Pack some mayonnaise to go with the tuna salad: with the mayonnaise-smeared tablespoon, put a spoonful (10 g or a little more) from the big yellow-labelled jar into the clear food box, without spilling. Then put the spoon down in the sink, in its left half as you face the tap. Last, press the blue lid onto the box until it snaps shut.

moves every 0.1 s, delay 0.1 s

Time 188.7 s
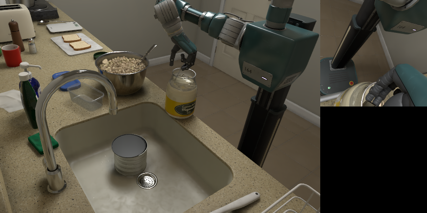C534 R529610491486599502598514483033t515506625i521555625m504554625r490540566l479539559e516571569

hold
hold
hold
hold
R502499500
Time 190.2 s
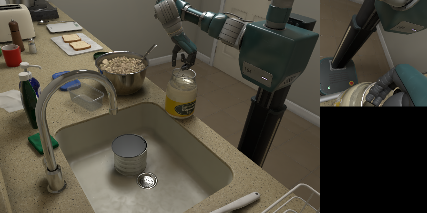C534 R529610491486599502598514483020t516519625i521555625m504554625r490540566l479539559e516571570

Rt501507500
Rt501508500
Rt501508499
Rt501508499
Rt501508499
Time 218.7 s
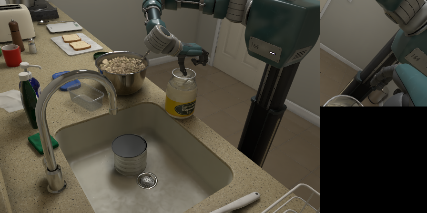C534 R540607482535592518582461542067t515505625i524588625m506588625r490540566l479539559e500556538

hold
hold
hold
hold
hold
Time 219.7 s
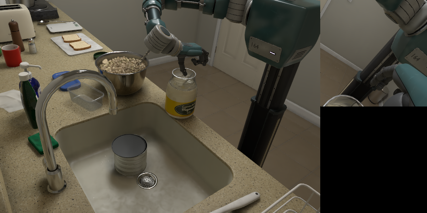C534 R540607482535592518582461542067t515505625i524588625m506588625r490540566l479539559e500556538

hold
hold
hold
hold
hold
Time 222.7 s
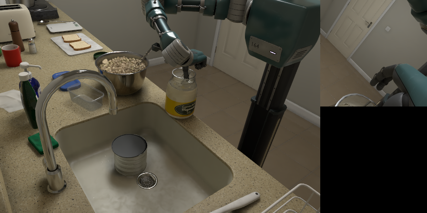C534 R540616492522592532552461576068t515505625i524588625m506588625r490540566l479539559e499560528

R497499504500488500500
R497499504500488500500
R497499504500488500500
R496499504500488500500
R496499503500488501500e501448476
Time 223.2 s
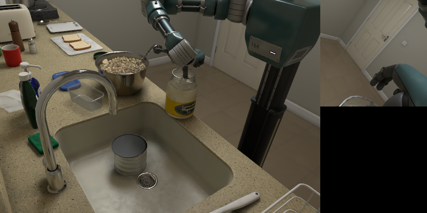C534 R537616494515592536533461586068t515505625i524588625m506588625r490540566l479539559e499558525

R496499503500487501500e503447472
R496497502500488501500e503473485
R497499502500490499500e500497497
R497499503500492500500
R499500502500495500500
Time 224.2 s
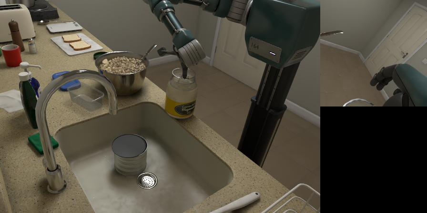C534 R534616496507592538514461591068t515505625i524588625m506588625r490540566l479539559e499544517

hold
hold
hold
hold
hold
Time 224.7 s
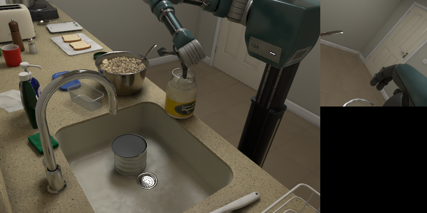C534 R534616496507592538514461591068t515505625i524588625m506588625r490540566l479539559e499544517

hold
hold
hold
hold
hold
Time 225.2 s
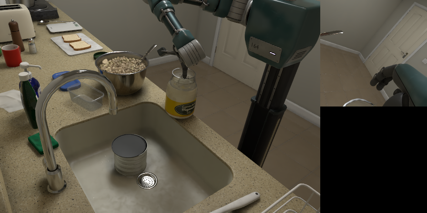C534 R534616496507592538514461591068t515505625i524588625m506588625r490540566l479539559e499544517

hold
hold
hold
hold
hold
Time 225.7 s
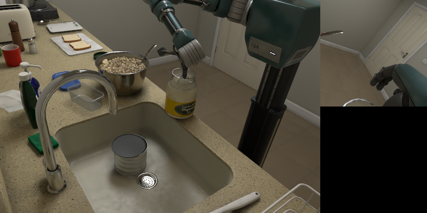C534 R534616496507592538514461591068t515505625i524588625m506588625r490540566l479539559e499544517

hold
hold
hold
hold
hold
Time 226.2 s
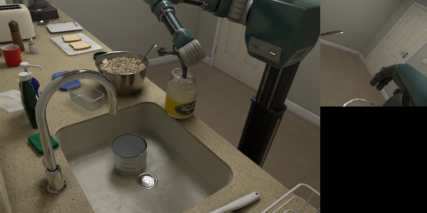C534 R534616496507592538514461591068t515505625i524588625m506588625r490540566l479539559e499544517

hold
hold
hold
hold
hold
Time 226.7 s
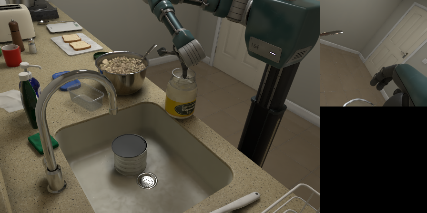C534 R534616496507592538514461591068t515505625i524588625m506588625r490540566l479539559e499544517

hold
hold
hold
hold
hold
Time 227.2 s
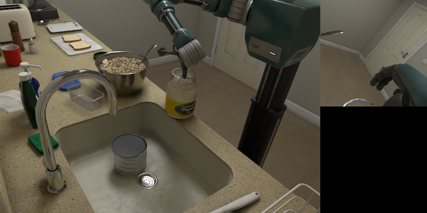C534 R534616496507592538514461591068t515505625i524588625m506588625r490540566l479539559e499544517

hold
hold
hold
R500498501500497501500
R500497502500495501500
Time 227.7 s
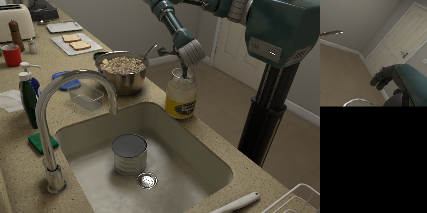C534 R534616496506592538513461591068t515505625i524588625m506588625r490540566l479539559e499544517

R500497502500494500500e501494498
R500496502500495500500e502490497
R501495503500496500500e503488498
R502495503500497500500e503489498
R502494503e502492501
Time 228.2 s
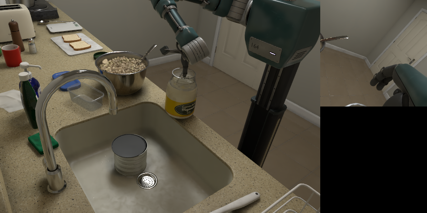C534 R533614498502592539505461592068t515505625i524588625m506588625r490540566l479539559e500539515

R501494502
R501495502
R502496501
R502497501
hold
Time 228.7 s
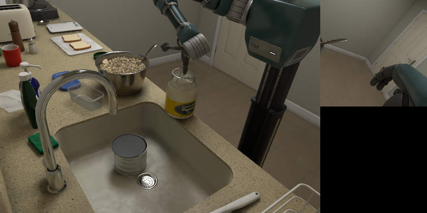C534 R533611499502592539505461592068t515505625i524588625m506588625r490540566l479539559e501538517

hold
R502500499
hold
hold
hold
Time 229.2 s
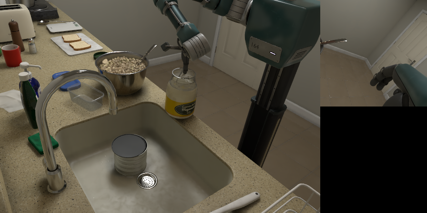C534 R533611499502592539505461592068t515505625i524588625m506588625r490540566l479539559e501538517

hold
hold
hold
hold
R503499500500503500500
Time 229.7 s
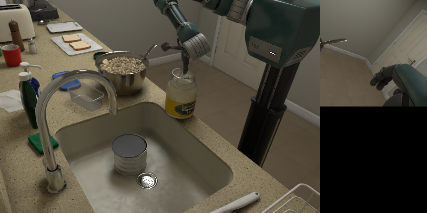C534 R533611499502592539505461592068t515505625i524588625m506588625r490540566l479539559e501538517

R504499500499507501500
R505499500497511501500
R506498500496513501500
R506498500496514501500
R506499500497514501500e502497517
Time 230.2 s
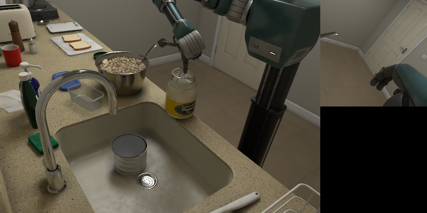C534 R535611499508594533523466591068t515505625i524588625m506588625r490540566l479539559e501538523

R506499500497514501500
R506499499497514501500
R506499499496514502500
R506499499497514502500
R506499499497514502500
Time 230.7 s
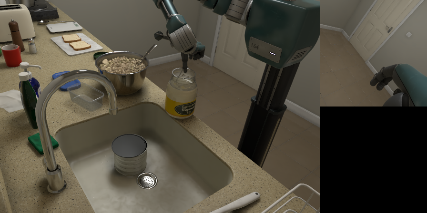C534 R538611498513596525547472584068t515505625i524588625m506588625r490540566l479539559e502537532

R506499498497514502500
R506499498497514503500
R507499498497514502500e505499518
R506499498497514502500
R505499498497514503500
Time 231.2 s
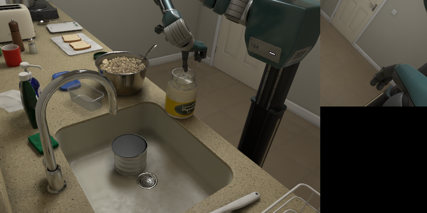C534 R540610497515598515568479570068t515505625i524588625m506588625r490540566l479539559e504538541

R505500498498514503500
R505500497498514503500
R505500496498514503500e505511520
R505499496498514503500e505513521
R504499497498515503500e507508520
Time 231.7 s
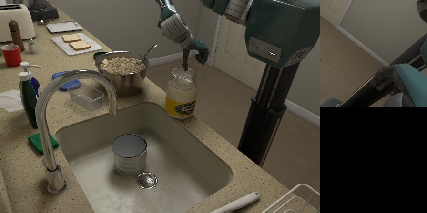C534 R542610495513599508585485551067t515505625i524588625m506588625r490540566l479539559e506541550

R504500497498514503500
R505500496499514503500
R504500496499514504500
R503500496499512503500
R503500497499509502500
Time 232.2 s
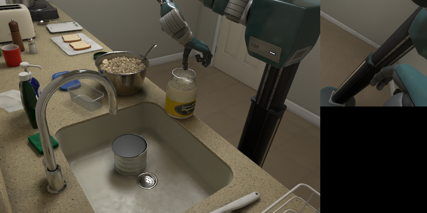C534 R543611493508600503595491529067t515505625i524588625m506588625r490540566l479539559e509543558

R502500498499505502500
hold
R502500500500500500500
hold
hold
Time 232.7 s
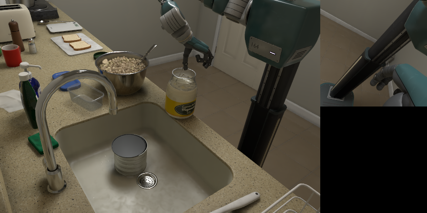C534 R543611493507600502597493524067t515505625i524588625m506588625r490540566l479539559e510543559

hold
R501499499
hold
hold
R502500501500500501500
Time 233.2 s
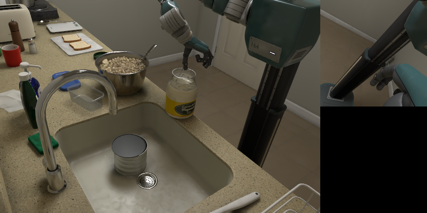C534 R543610493507600502597493524067t515505625i524588625m506588625r490540566l479539559e510543559

R502500502499499502500
R501499503499499503500
R500499503500499503500
R499499502500500503500
R499500501499501503500
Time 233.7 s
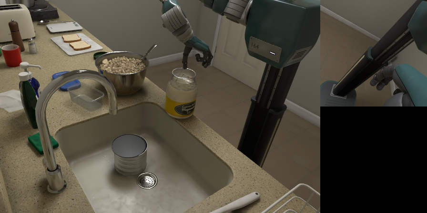C534 R542610494503600501597497526067t515505625i524588625m506588625r490540566l479539559e511543561

R498500500
R498500500500501502500
R498500499500501501500
R498499498500502501500
R497499498
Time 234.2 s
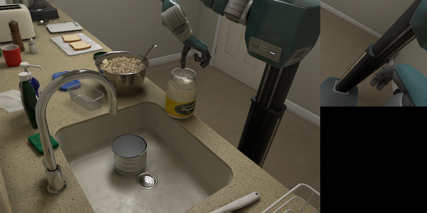C534 R540610494500600500597500523067t515505625i524588625m506588625r490540566l479539559e512544562

R497499499500501500500
R498499499500501500500
R499499499
R500500499500501500500
R501500499
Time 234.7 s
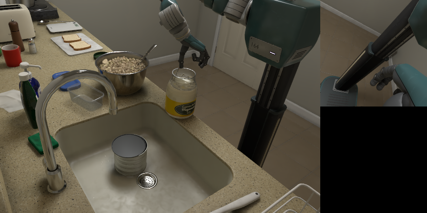C534 R539610494500600500598500521067t515506625i524588625m506588625r490540566l479539559e512544563

hold
hold
hold
hold
hold
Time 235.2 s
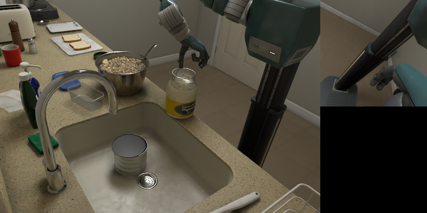C534 R539610494500600500598500521067t515506625i524588625m506588625r490540566l479539559e512544563

hold
hold
hold
hold
hold
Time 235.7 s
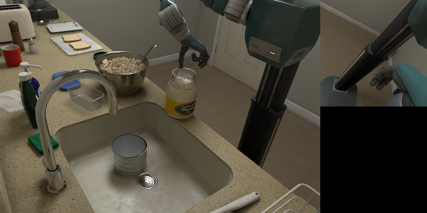C534 R539610494500600500598500521067t515506625i524588625m506588625r490540566l479539559e512544563

hold
hold
hold
hold
hold
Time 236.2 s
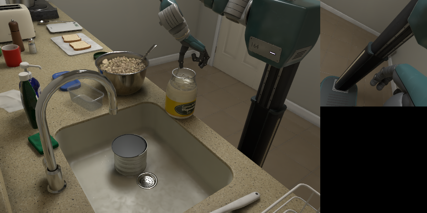C534 R539610494500600500598500521067t515506625i524588625m506588625r490540566l479539559e512544563

hold
hold
hold
hold
hold
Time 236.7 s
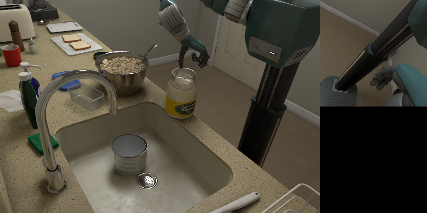C534 R539610494500600500598500521067t515506625i524588625m506588625r490540566l479539559e512544563

hold
hold
hold
hold
hold
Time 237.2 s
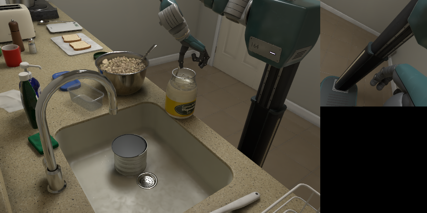C534 R539610494500600500598500521067t515506625i524588625m506588625r490540566l479539559e512544563

hold
hold
hold
hold
hold
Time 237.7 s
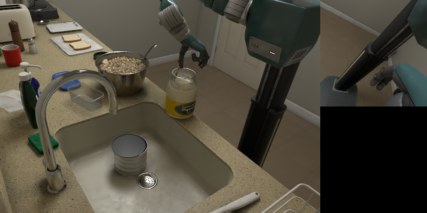C534 R539610494500600500598500521067t515506625i524588625m506588625r490540566l479539559e512544563

hold
hold
hold
hold
hold
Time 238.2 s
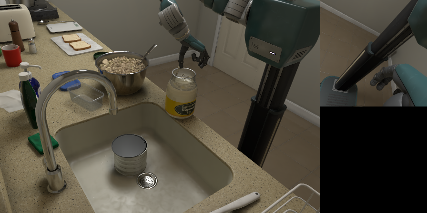C534 R539610494500600500598500521067t515506625i524588625m506588625r490540566l479539559e512544563

hold
hold
hold
hold
hold
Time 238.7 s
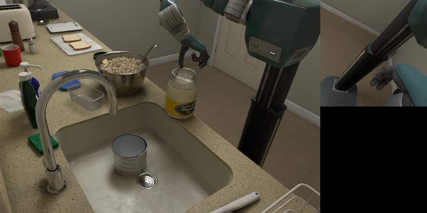C534 R539610494500600500598500521067t515506625i524588625m506588625r490540566l479539559e512544563

hold
hold
hold
hold
hold
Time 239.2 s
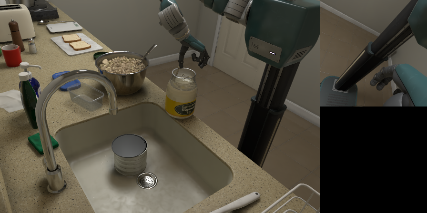C534 R539610494500600500598500521067t515506625i524588625m506588625r490540566l479539559e512544563

hold
hold
hold
hold
hold
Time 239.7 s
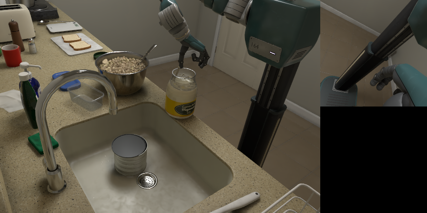C534 R539610494500600500598500521067t515506625i524588625m506588625r490540566l479539559e512544563

hold
hold
hold
hold
hold
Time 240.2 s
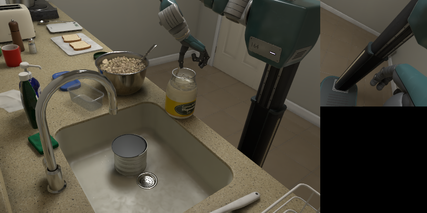C534 R539610494500600500598500521067t515506625i524588625m506588625r490540566l479539559e512544563

hold
hold
hold
hold
hold
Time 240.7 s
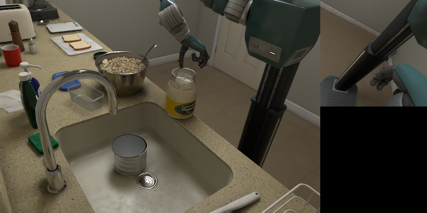C534 R539610494500600500598500521067t515506625i524588625m506588625r490540566l479539559e512544563

hold
hold
hold
hold
hold
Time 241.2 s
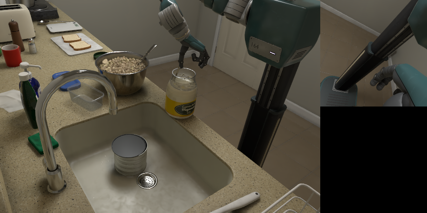C534 R539610494500600500598500521067t515506625i524588625m506588625r490540566l479539559e512544563

hold
hold
hold
hold
hold
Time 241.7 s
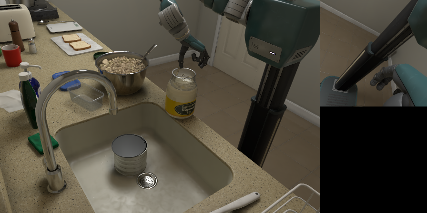C534 R539610494500600500598500521067t515506625i524588625m506588625r490540566l479539559e512544563

hold
hold
hold
hold
Ri498496500m498496500
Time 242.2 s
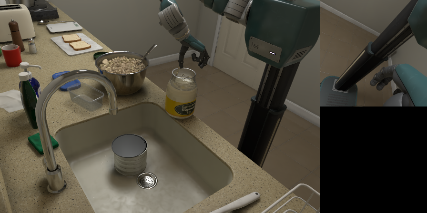C534 R539610494500600500598500521067t515506625i524588625m506588625r490540566l479539559e512544563

Rm498497501
Ri501498501
Ri501498501m498498501
Ri501498501m498498501
Rm498498501
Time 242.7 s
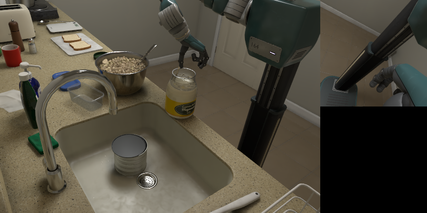C534 R539610494500600500598500521063t515506625i523584626m503584626r490540566l479539559e512544563

Ri500498501m499498501
Ri500498501m500498501
Ri500498501m500498501
Ri500498501m500498501
Ri500498501m500498501
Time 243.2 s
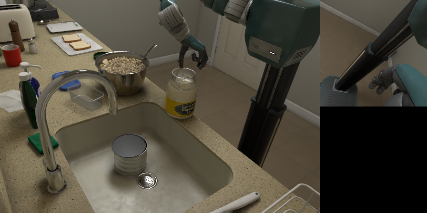C534 R539610494500600500598500521060t515506625i523581628m502581628r490540566l479539559e512544563

Ri500498501m500498501
hold
Ri500497500m500498500
R501500499i500497500m500498500
Ri500497500m500498500
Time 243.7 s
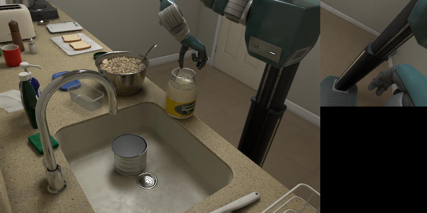C534 R539610494500600500598500521057t515506625i523577628m502579629r490540566l479539559e512544562

R501500500i500497500m500498500
Ri499497500m500498500
Ri499497500m500498500
R502499499500499501500i499497500m500498500
Ri500497500m500498500
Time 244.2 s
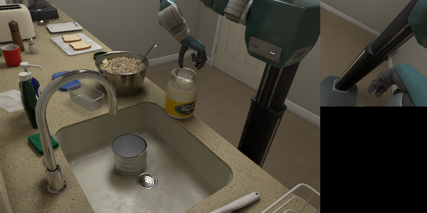C534 R538610494500600500598500522054t515506625i522573628m502576629r490540566l479539559e512544562

Ri500497500m500498500
R501500500i500497500m500498500
Ri500497500m500498500
Ri500497500m501497500
Ri500497500
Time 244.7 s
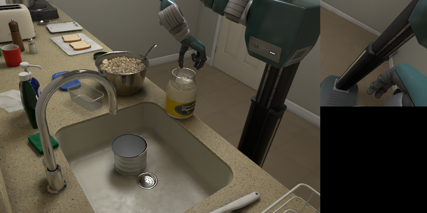C534 R538610494500600500598500522050t515506625i522569628m503572629r490540566l479539559e512544562

Ri500497500m500497500
Ri500497500m500497500
Ri500497499m500497499
Ri499497499m500497499
Ri499497499m500497499
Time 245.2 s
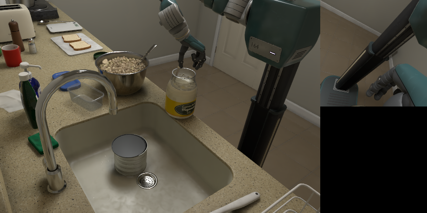C534 R538610494500600500598500522045t515506625i522564628m503568628r490540566l479539559e512544562

Ri499497499
Ri500497499m500498500
Ri500497499m500498500
Ri500498500m500498500
Ri500498500m500498500
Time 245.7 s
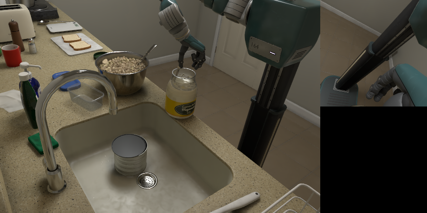C534 R538610494500600500598500522041t515506625i521560627m503565628r490540566l479539559e512544562

Ri500498500m500497500
Ri500497499m500497499
Ri500497499m501497499
Ri500497499m501497499
hold
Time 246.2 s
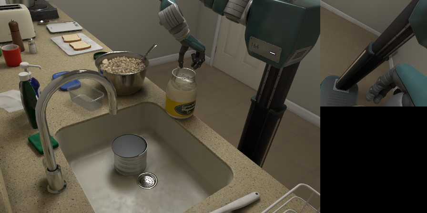C534 R538610494500600500598500522037t515506625i521556626m504561627r490540566l479539559e512544562

Rm500498500
Rm500498500
Rm500497499
Rm500497499
Rm500497499
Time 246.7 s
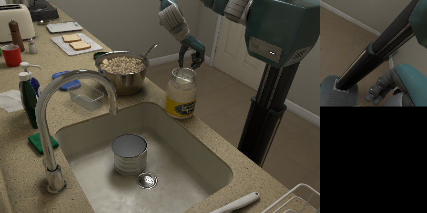C534 R538610494500600500598500522035t515506625i521555626m504557626r490540566l479539559e512544562

hold
hold
hold
hold
hold
